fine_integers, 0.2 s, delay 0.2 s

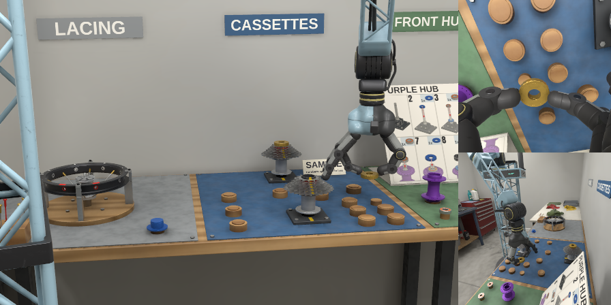R 749 291 86, 1 0 -100, -85 52 -1, 35, tips 0 -31 158, 30 107 170, 0 27 160, -30 107 170. Base. Camera -48 -920 489, 32 92 -24, 94 -33 -2
74895,29150,8644,-15332,27311,-27,3509,0,-3093,15807,3034,10662,17000,0,2746,16024,-3034,10687,16984,0,0,0

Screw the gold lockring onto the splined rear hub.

67428,28258,13575,-22451,22014,36,2042,0,-2442,15558,3034,9705,17553,0,1696,15625,-3034,9660,17548,13,0,2
